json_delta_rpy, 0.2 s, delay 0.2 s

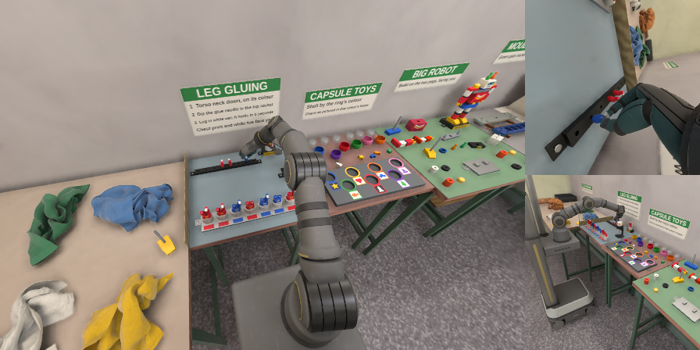R 652 41 852, 46 8 -88, -17 99 0, 0, tips 13 30 105, 13 50 106, 6 37 59. Base. Head -15 48. Camera 16 138 1442, 64 -17 -74, -26 -97 0

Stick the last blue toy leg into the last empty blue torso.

{"arm": {"position": {"x": -5.5, "y": -1.2, "z": 24.0}, "rotation": {"roll": 0.0, "pitch": 0.0, "yaw": -1.1}, "grip": 0.01}}
